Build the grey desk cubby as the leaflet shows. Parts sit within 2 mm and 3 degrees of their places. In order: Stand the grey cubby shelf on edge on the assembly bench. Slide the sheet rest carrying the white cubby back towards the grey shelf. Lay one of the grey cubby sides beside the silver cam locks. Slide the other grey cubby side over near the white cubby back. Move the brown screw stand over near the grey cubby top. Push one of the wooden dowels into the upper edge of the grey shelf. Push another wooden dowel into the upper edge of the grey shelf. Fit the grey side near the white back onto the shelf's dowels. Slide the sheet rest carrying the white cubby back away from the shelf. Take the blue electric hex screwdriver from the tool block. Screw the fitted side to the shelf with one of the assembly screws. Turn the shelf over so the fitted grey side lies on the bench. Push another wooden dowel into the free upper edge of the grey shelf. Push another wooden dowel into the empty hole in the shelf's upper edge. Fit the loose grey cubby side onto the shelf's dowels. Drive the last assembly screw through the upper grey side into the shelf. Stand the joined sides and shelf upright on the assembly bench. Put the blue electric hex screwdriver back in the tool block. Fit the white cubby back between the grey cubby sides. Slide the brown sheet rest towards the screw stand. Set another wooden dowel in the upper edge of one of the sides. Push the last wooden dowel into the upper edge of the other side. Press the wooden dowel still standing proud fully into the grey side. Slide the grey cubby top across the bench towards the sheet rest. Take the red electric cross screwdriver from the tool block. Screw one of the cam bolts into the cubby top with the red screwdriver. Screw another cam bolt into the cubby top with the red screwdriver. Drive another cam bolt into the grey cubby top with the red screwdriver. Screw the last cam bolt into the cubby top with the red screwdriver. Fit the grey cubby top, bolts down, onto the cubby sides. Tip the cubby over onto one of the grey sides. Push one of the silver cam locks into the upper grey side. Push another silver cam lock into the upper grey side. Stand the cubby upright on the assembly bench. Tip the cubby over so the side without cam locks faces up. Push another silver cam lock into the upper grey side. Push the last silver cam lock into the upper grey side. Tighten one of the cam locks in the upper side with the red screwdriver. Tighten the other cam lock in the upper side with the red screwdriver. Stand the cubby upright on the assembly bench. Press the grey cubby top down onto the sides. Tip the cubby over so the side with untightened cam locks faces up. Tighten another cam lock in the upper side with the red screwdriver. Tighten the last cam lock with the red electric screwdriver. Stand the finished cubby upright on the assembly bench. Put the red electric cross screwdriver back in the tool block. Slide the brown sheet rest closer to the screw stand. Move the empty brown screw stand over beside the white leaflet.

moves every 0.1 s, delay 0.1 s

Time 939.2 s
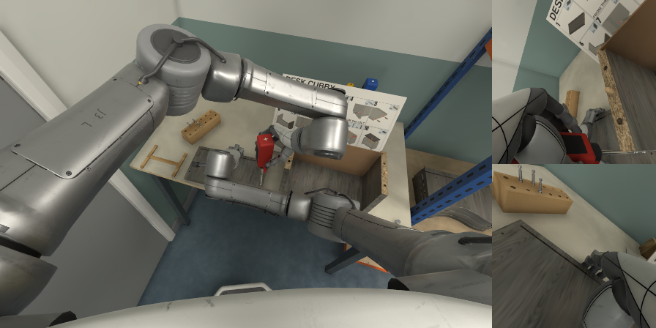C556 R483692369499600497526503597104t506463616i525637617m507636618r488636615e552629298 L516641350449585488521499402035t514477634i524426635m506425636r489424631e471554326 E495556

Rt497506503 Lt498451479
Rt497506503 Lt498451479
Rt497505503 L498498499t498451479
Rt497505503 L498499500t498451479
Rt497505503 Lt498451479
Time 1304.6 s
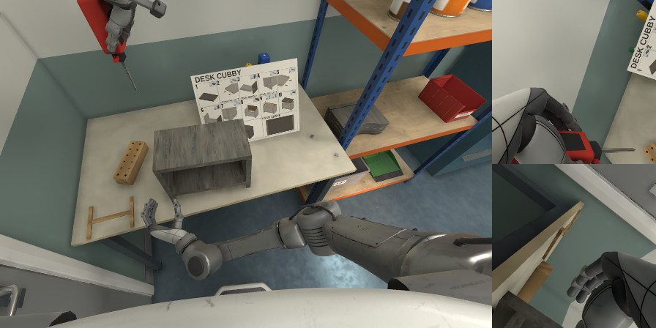C556 R435671324479501598402500479046t514520634i525581636m507582635r489582631e547632292 L427569377447585496505498400035t514476634i525424636m507424635r489425631e395492299 E495556

R498495514500501500500 Lt516449475
R496492528 Lt516449475
R495491537501501500500 Lt516449475
R495493539501501500500 Lt516449475
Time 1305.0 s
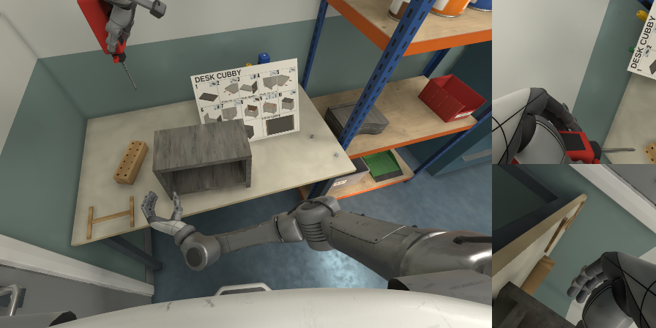C556 R434670332480501598402500480046t514520634i525581636m507582635r489582631e546630295 L427569377447585495505498400035t514476634i525424636m507424635r489425631e395492299 E495556

R495495534 Lt516449475
R496497528 Lt516449475
R498498521 Lt516449475
R498499515 Lt516449475
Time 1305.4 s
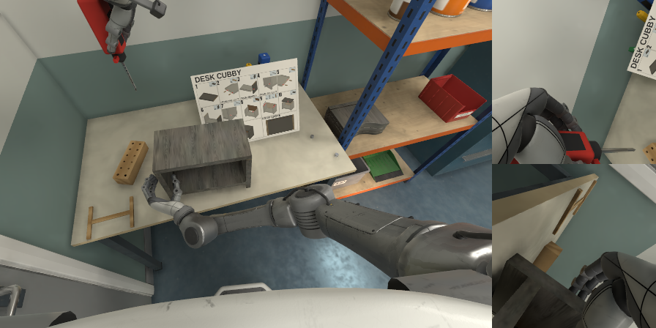C556 R431668346481500598402500481046t514520634i525581636m507582635r489582631e542626300 L427569377447585495505498400035t514476634i525424636m507424635r489425631e395492299 E495556

Lt516449475
R501499502 Lt516449475
Lt516449475
Lt516449475
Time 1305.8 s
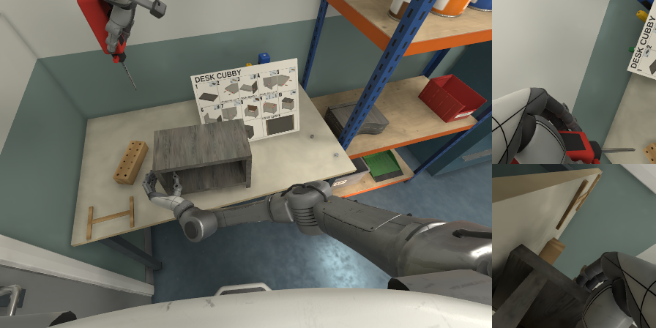C556 R431669349480500598402500480046t514520634i525581636m507582635r489582631e540624301 L427569377447585495505498400035t514476634i525424636m507424635r489425631e395492299 E495556

Rt500501500i500498500m500498500r500498500 Lt516449475
Rt501504500i500494500m500495500r500495500 Lt516449475
Rr500495500 Lt516449475
Rt501504500i500494500m500495500r500495500 Lt516449475
Rt501503500i500494500m500495500r500495500 Lt516449475
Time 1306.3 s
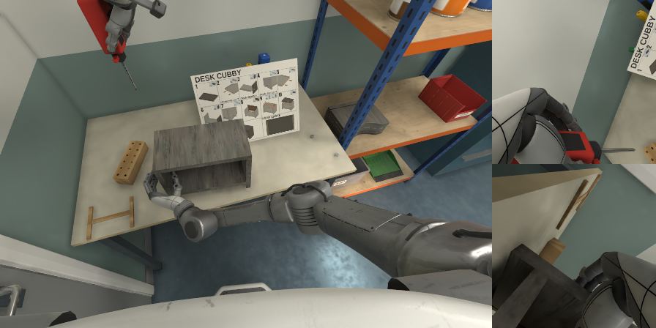C556 R431669349480500598402500480037t514523634i525576636m507577635r489577631e540624302 L427569377447585495505498400035t514476634i525424636m507424635r489425631e395492299 E495556

Rt501503500i500494500m500495500r500495500 Lt516449475
Rt501503500i500494500m500495500r500495500 Lt516449475
Rt501503500i500494500m500495500r500495500 Lt516449475
Rt501504500i500494500m500495500r500495500 Lt516449475
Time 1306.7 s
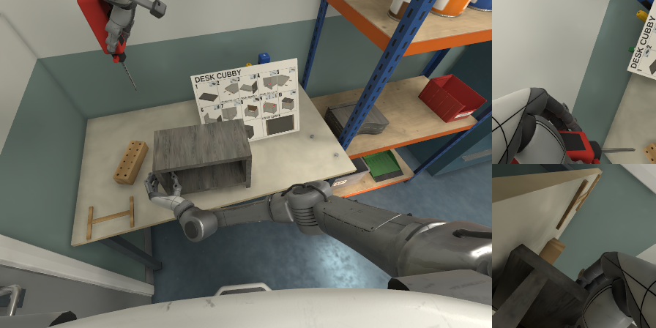C556 R431669349480500598402500480027t515527634i525569636m507571635r489571631e540624302 L427569377447585495505498400035t514476634i525424636m507424635r489425631e395492299 E495556

Ri500494500m500495500r500495500 Lt516449475
Rt501504501i500494500m500495500r500495500 Lt516449475
Rt501504501i500494500m500495500r500495500 Lt516449475
Rt501505500i500498499m500495500r500495500 Lt516449475
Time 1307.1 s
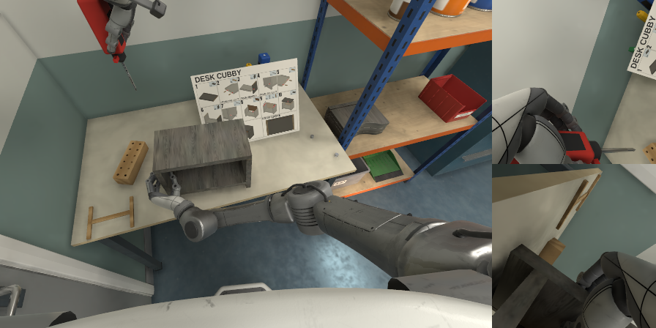C556 R431669349480500598402500480017t515530634i525562636m507565635r489565632e540624302 L427569377447585495505498400035t514476634i525424636m507424635r489425631e395492299 E495556

R501498499t500500499m500495500r500495500 Lt516449475
Ri499499499m500495500r500494500 Lt516449475
Rt503526492i497485495m499494497r500496499 Lt516449475
Rt507548478i495473488m499489493r500493497 Lt516449475
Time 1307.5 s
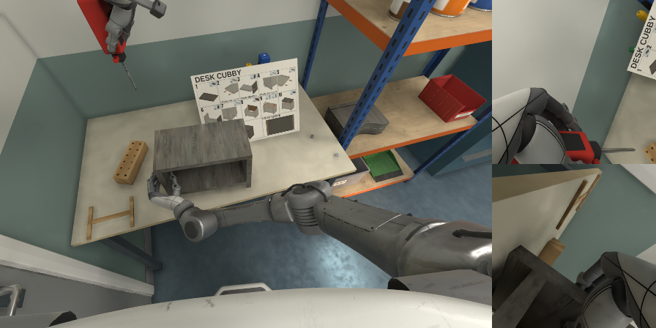C556 R431668349480500598402500480015t515529634i525561635m507560636r489560632e540624301 L427569377447585495505498400035t514476634i525424636m507424635r489425631e395492299 E495556

Rt510561462i494466481m499485490r500490496 Lt516449475
Rt510559462i494466480r500490496 Lt516449475
Rt510559462m498484491 Lt516449475
Rt510558462i493466479r500489495 Lt516449475
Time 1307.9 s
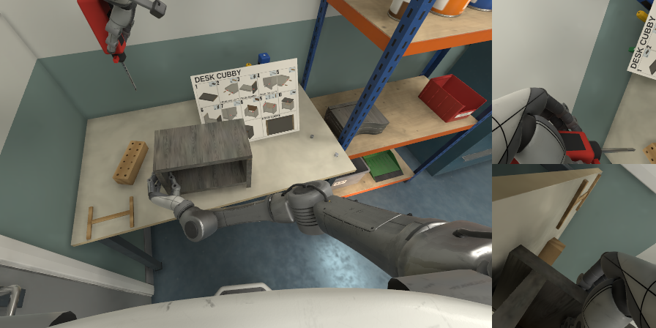C556 R431668349480500598402500480011t516532634i525559636m508560635r488560632e540624302 L427569377447585495505498400035t514476634i525424636m507424635r489425631e395492299 E495556

Rt510558462 Lt516449475
Rt510559461 Lt516449475
Rt509559462 Lt516449475
Rt509559462m505484491 Lt516449475
R504492499500500504500t509559462 Lt516449475
R509480500499500508500t509559462 Lt516449475
